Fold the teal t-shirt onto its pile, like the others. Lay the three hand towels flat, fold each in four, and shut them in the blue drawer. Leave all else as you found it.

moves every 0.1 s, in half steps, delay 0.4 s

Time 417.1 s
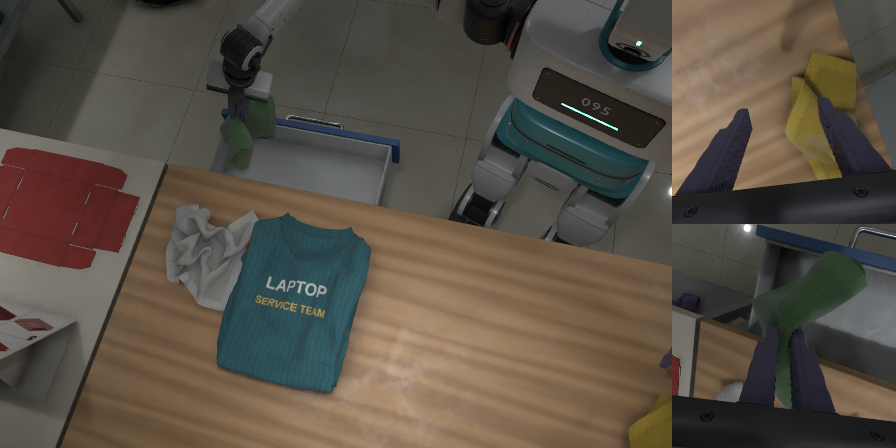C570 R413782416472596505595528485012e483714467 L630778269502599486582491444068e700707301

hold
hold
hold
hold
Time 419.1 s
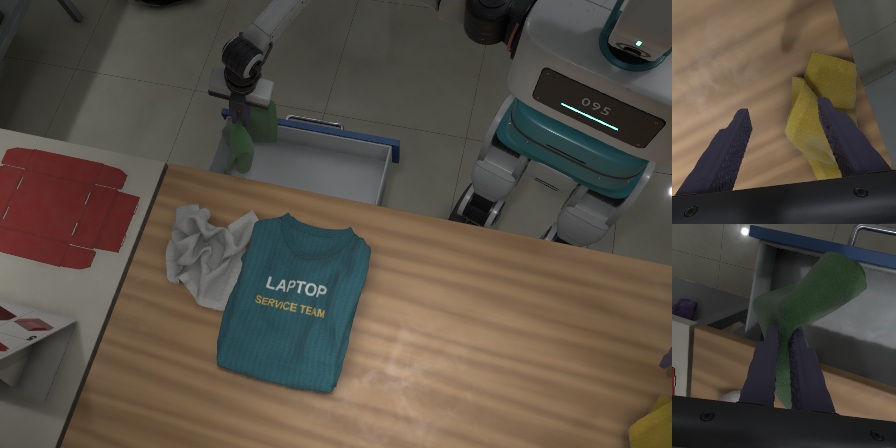C570 R412786416472596506594528483012e483714467 L630778269502599486582491444068e700707301

hold
hold
hold
hold
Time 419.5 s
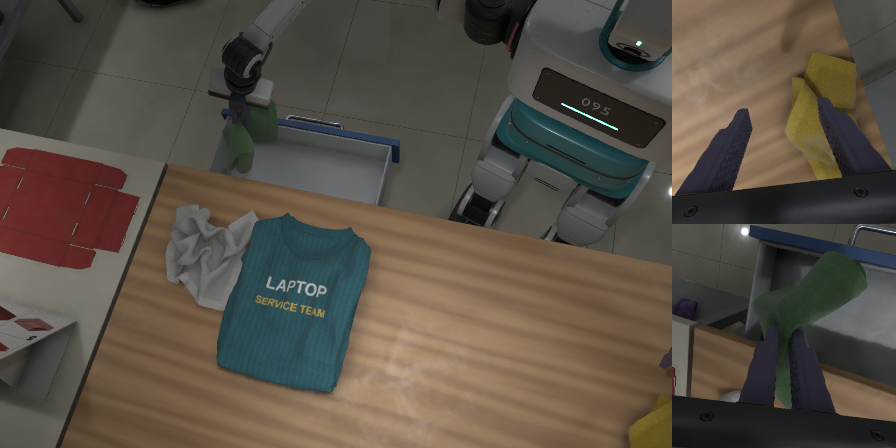C570 R412786416472596506594528483012e483714467 L630778269502599486582491444068e700707301

hold
hold
hold
hold
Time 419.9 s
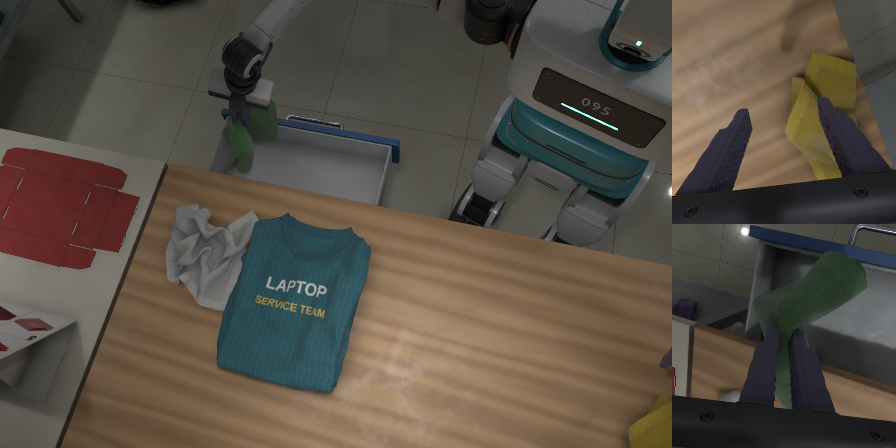C570 R412786416472596506594528483012e483714467 L630778269502599486582491444068e700707301

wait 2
R500518500498502499500
R498538499
R496546498
R497544496500502500500
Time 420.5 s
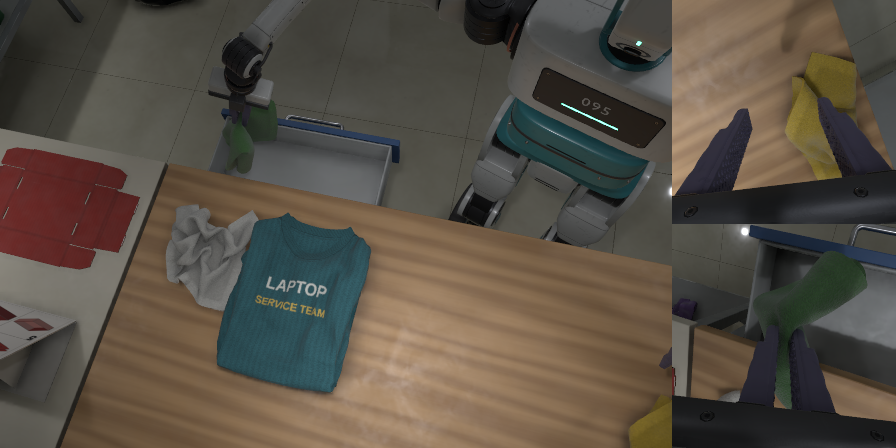C570 R412786416472596506594528483012e483714467 L630778269502599486582491444068e700707301

R499544497
R500544496498502499500
R500546491
R499546484498502499500
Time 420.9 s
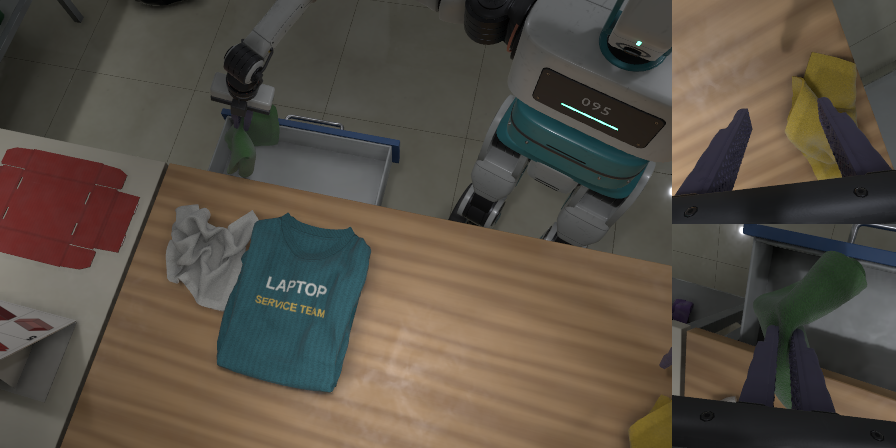C570 R412792416473596505594528482012e482715466 L630778269502599486582491444068e700707301

R500544482
R503538479499502497500
R512532484
R525526485
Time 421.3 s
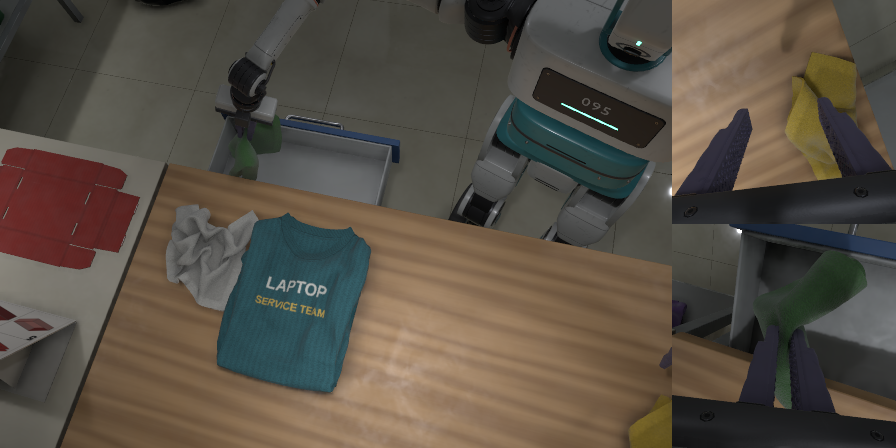C570 R412804414474596505594527481012e479716461 L630778269502599486582491444068e700707301

R538518485
R545512484
R531506490
R512502499
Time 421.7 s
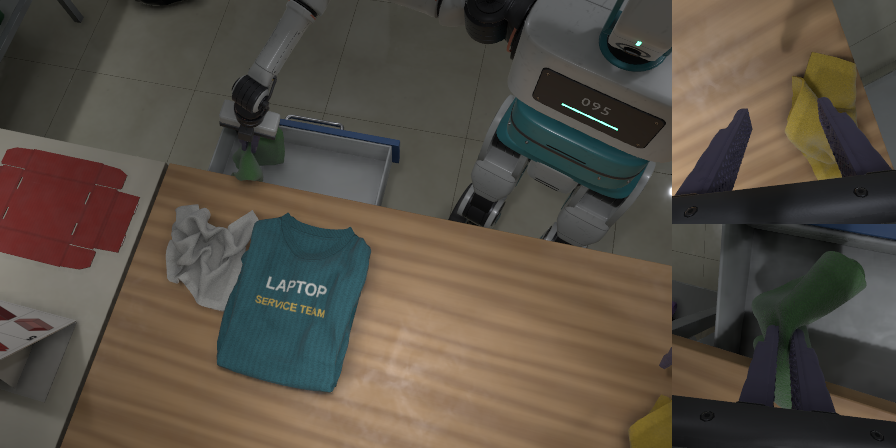C570 R413811411475597505595526480012e478718458 L630778269502599486582491444068e700707301

R502500501
hold
hold
R500500500500500500500
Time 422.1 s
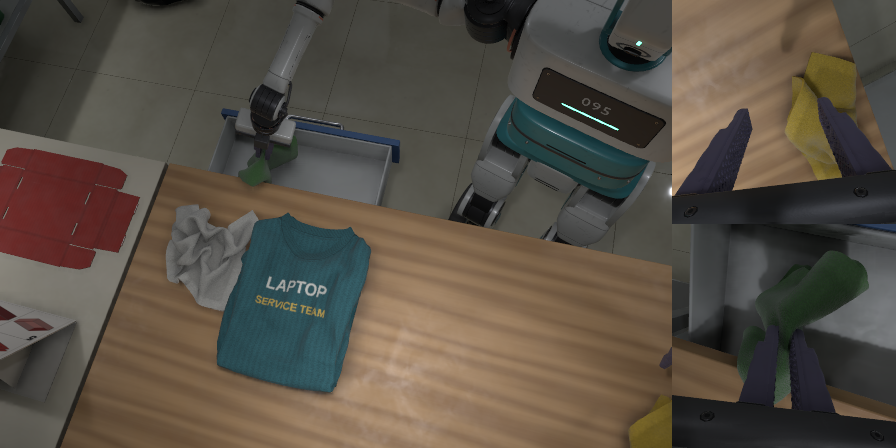C570 R421814408474597505594526480012e478718460 L630778269502599486582491444068e700707301

hold
hold
hold
hold
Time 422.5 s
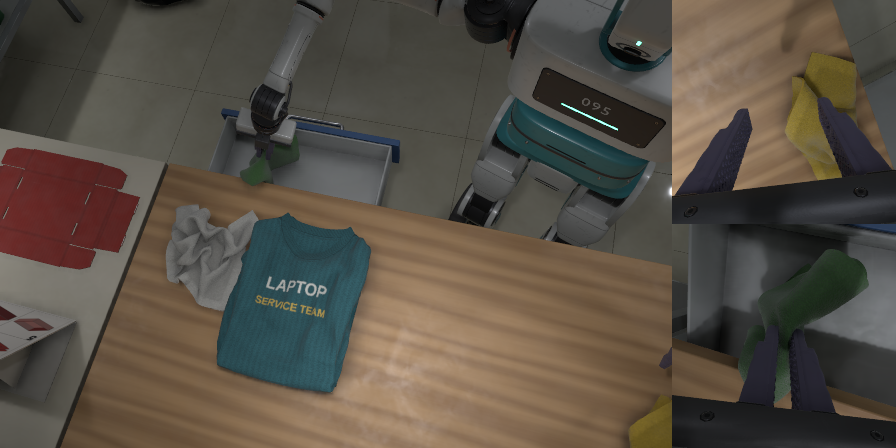C570 R421814408475597505595526480012e478718460 L630778269502599486582491444068e700707301

R500498500
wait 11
Re500502500
Re500502500
R500500500e500502500
Re500500500
Re500500500
Re500500500
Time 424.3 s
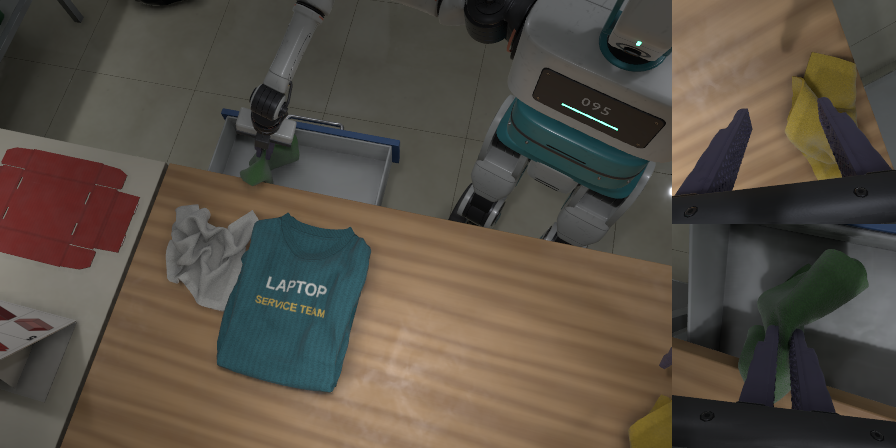C570 R421814408475597505595526480012e478718460 L630778269502599486582491444068e700707301

Re500500500
Re500500500
Re500500500
Re500500500
Re500500500
Re500500500
Re500500500
Re500500500
Re500500500
Re500500500
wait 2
Re510538511
Re533620524 Le499496502
Re569710513
Re582728508
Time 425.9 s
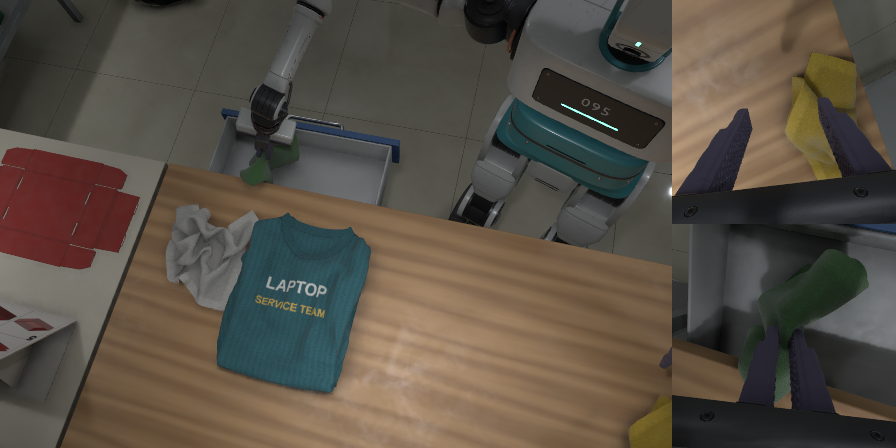C570 R421814408475597505595526480012e478718460 L630778269502599486582491444068e700707301

Re598746513
R496524613e611736521
R510532648501534494500e619702538
R530544667504538491500
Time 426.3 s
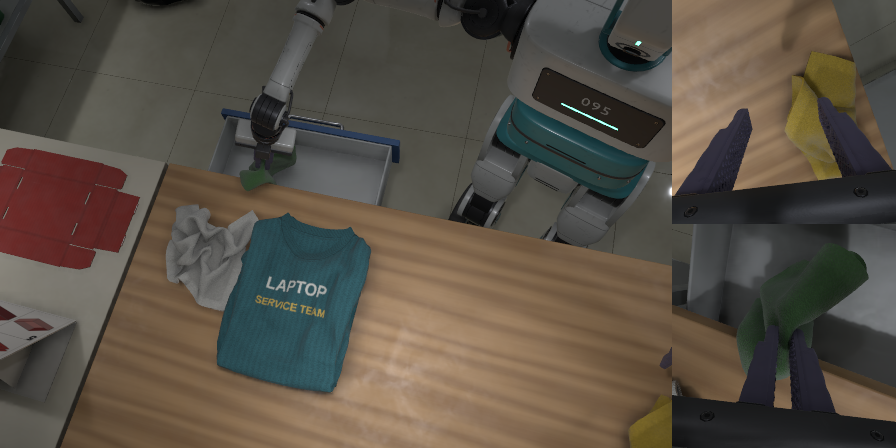C570 R421812397473596502596527490012e477722457 L630778269502599486582491444068e700706301

R547552655507534490500
R555550608506522492500
R546536524503506495500
R538528480
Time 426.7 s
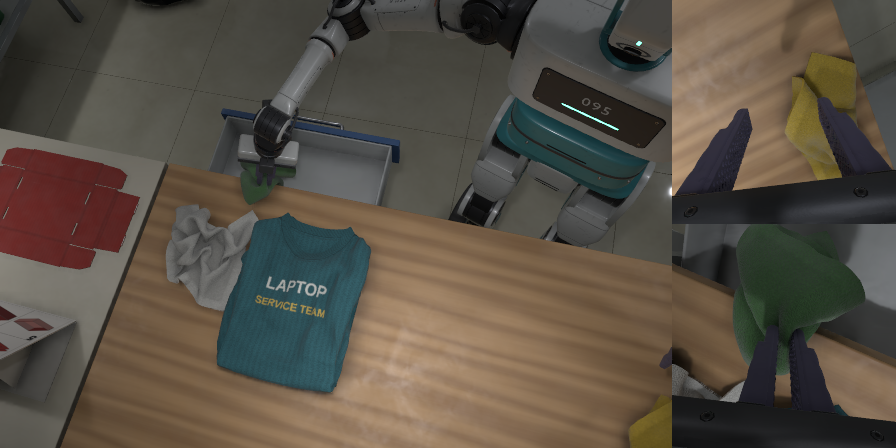C570 R423812391473596498596527492012e482745453 L630778269502599486582491444068e700706301

R538534480
R537538487499500497500
R532542484
R528546482
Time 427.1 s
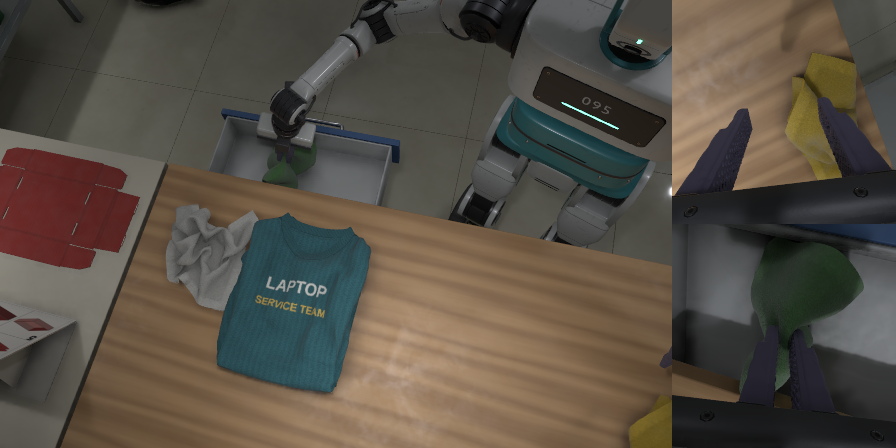C570 R433822408478598504596522481012e497761461 L630778269502599486582491444068e700706301

R524546482
R520544485
R517540488
R514534493
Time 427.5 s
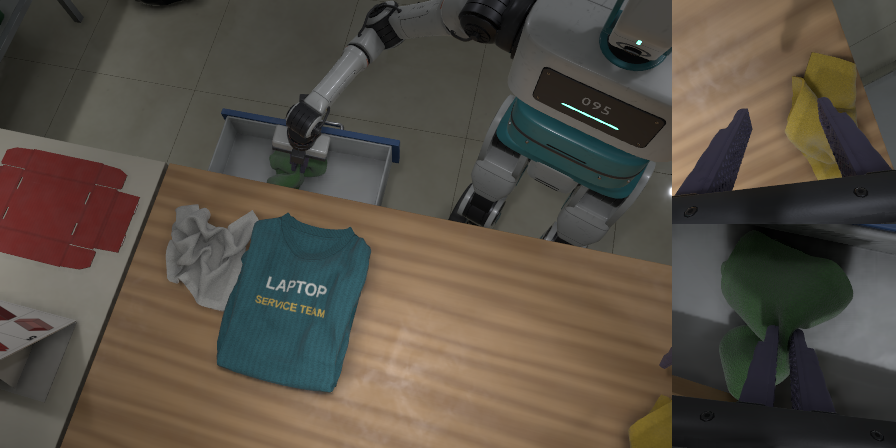C570 R441831404479598505596521481012e501765460 L630778269502599486582491444068e700706301

R511530494
R509528495
R505518498
hold
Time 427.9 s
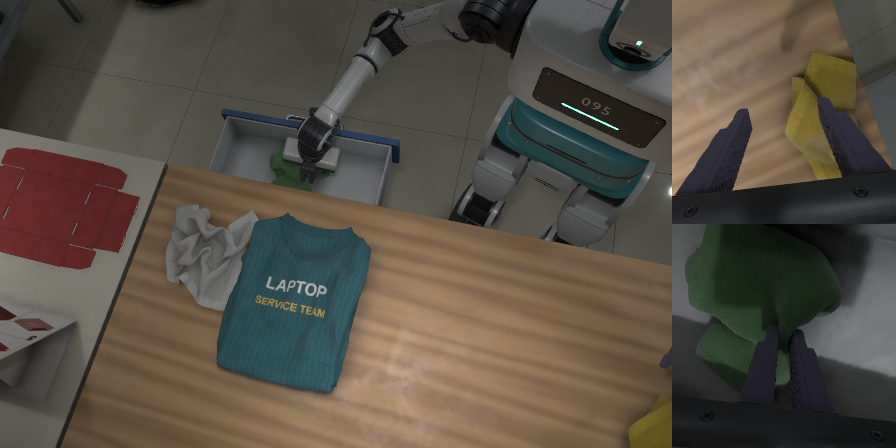C570 R446841401479598504596521481012e505770458 L630778269502599486582491444068e700706301

hold
hold
hold
R520494494500500496500
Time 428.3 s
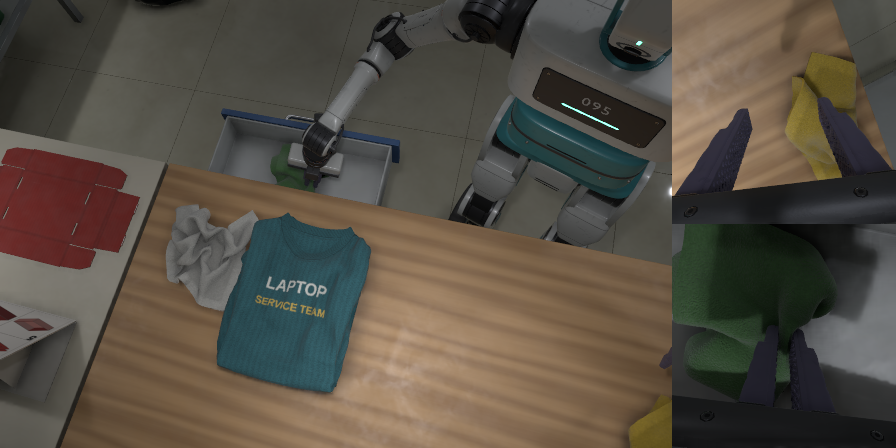C570 R447845401479598504596521481012e506771457 L630778269502599486582491444068e700706301

R538486489499500493500
R548486487497502492500
R548492487497502492500
R549498485497500492500
R551502486498500490500
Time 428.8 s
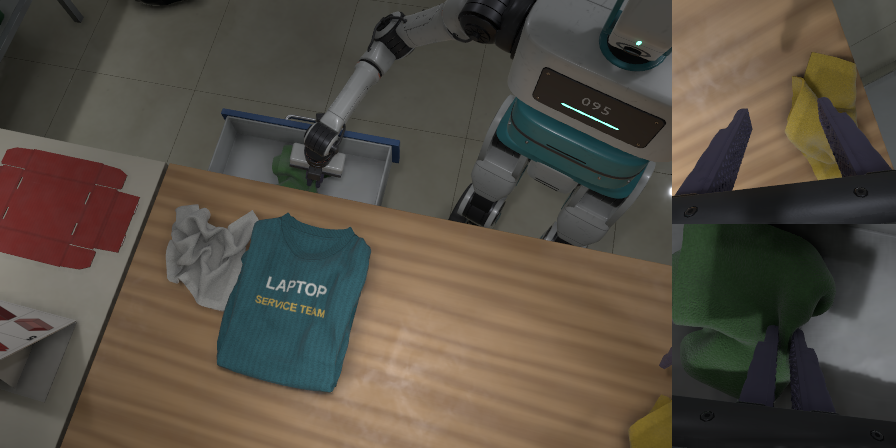C570 R450844400481598504596520481012e506771458 L630778269502599486582491444068e700706301

R551504486500502491500
R547506489500502491500
R540508490499500493500
R536510490
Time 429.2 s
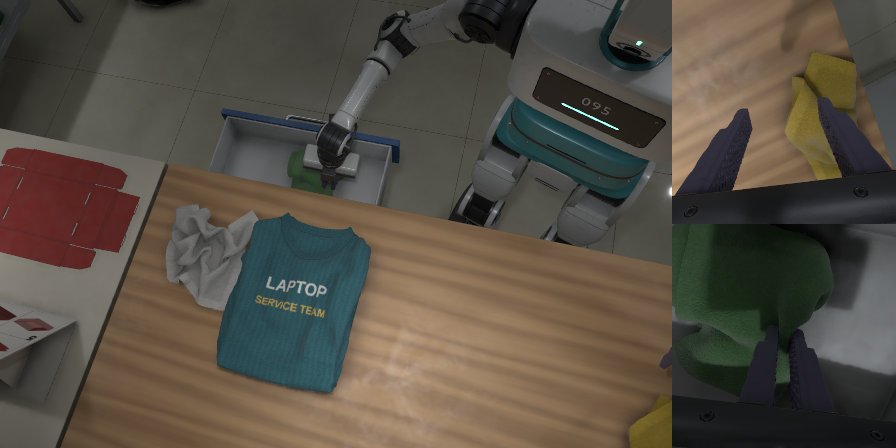C570 R460842397486599502597514480012e509772459 L630778269502599486582491444068e700706301

R528512491499500497500
R523512493
R514508498
hold
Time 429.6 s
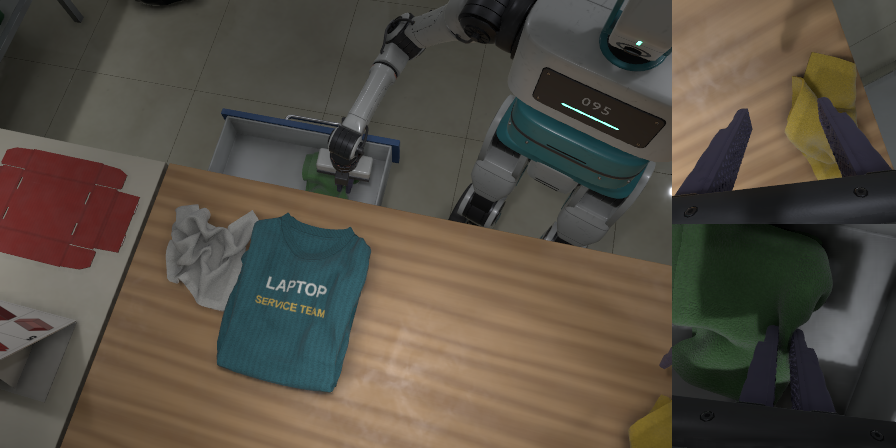C570 R470844394491600502598510480012e512774459 L630778269502599486582491444068e700706301

hold
hold
hold
R496482503499500497500
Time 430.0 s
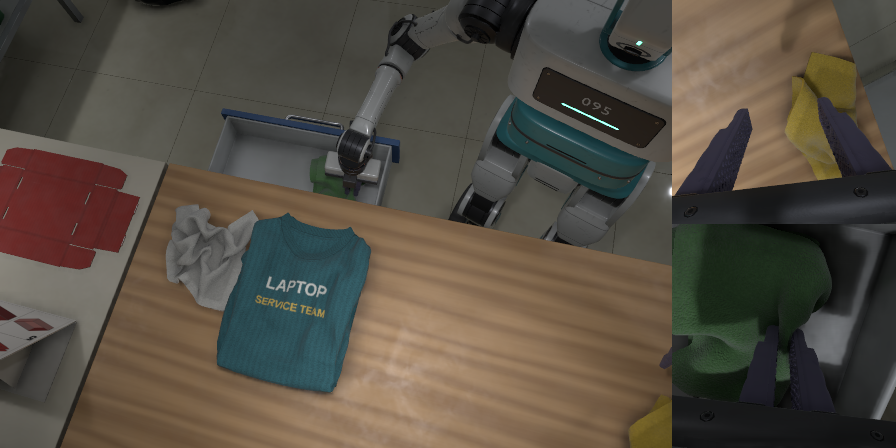C570 R474845393491600502598509480012e514775459 L630778269502599486582491444068e700706301

R490464506498500495500
R487454509
R488452512500500496500
R486450511500500496500
R484448510500500496500
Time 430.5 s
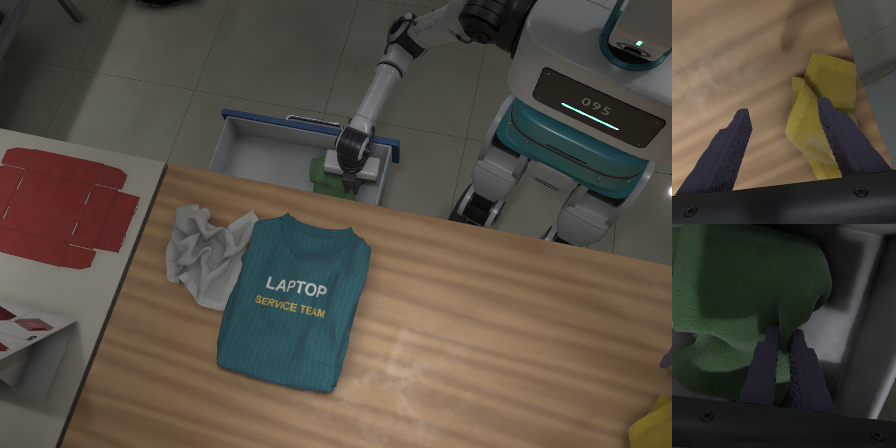C570 R473843394492600501598508480012e514775459 L630778269502599486582491444068e700706301

R482444514499500493500
R482442516499500488500
R479440517497500488500
R479438517497500488500
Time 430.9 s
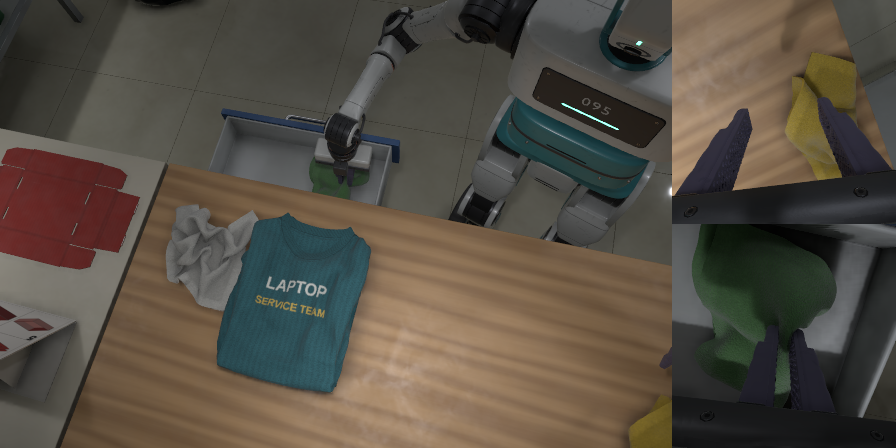C570 R470832396495600501598505480012e511772461 L630778269502599486582491444068e700706301

R480438515497500488500e466470502
R482442514498500486500e456454508
R487446509499500484500e456446510
R489446506498500481500e457446506
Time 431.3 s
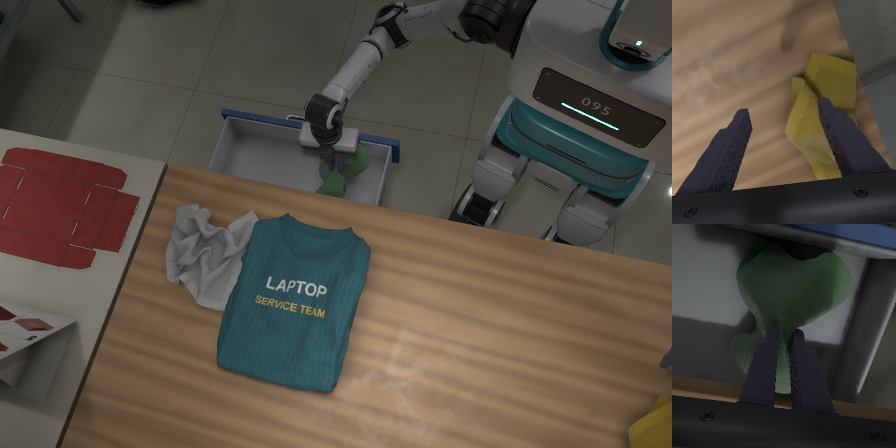C570 R466819400502600499598497480012e506768462 L630778269502599486582491444068e700706301

R490446502496500480500e461448504
R492448503494500480500e465448504
R494450504496500480500e470446503
R496454503496500480500e471446500
